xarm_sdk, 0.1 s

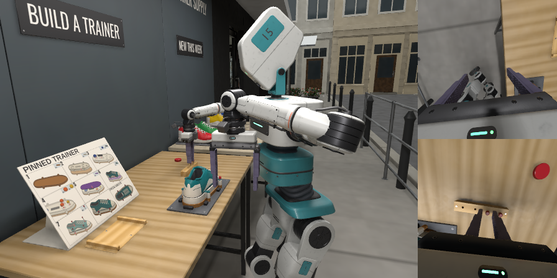R 385 -412 60, 0 0 -100, -48 -88 0, 29. L 338 299 192, 0 1 -100, 87 -49 -1, 115. Base. Camera 569 1075 526, -19 -96 -23, -98 20 -3
right.set_servo_cartesian([384.8, -412.3, 59.8, 179.8, -0.1, -28.9])
right.set_gripper_position(193)
left.set_servo_cartesian([338.3, 299.0, 192.2, -179.6, -0.3, 61.0])
left.set_gripper_position(761)
base.move(0.0, 0.0, 0.0)

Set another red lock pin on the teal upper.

right.set_servo_cartesian([384.8, -412.3, 51.8, 179.9, -0.1, -28.9])
left.set_servo_cartesian([338.3, 299.0, 192.1, -179.7, -0.3, 61.0])
